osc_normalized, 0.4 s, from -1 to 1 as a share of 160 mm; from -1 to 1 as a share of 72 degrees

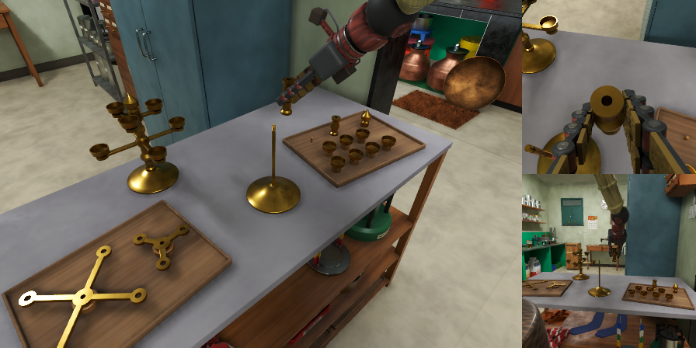R 727 -264 1033, 68 12 -72, 19 -98 1, 30. Camera 260 232 1348, 59 -51 -63, -67 -74 -2

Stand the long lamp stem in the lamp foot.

[-0.107, 0.405, 0.201, 0.003, -0.001, 0.033, 1.00]
